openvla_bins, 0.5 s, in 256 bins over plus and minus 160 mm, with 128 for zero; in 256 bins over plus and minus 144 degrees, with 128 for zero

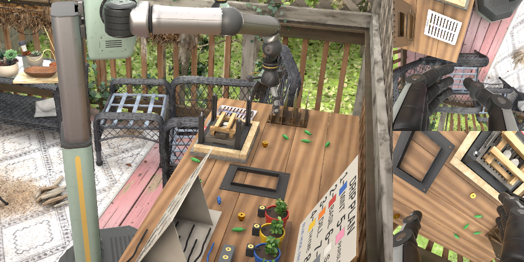R 282 -114 2045, -3 88 47, -42 -44 79, 126, tips 0 -73 145, 23 73 147, 0 73 147, -23 73 146. L 111 -472 2432, -1 88 47, -100 -5 7, 15, tips 0 17 145, 23 -16 147, 0 -16 147, -23 -16 147. Base. Camera 1113, 2 -88 -47

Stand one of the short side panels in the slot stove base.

128 129 127 128 128 128 255 128 128 128 128 128 128 128 128 128 128 128 128 128 128 126 128 128 128 32 128 128 128 128 128 128 128 128 128 128 128 128 130 146 125
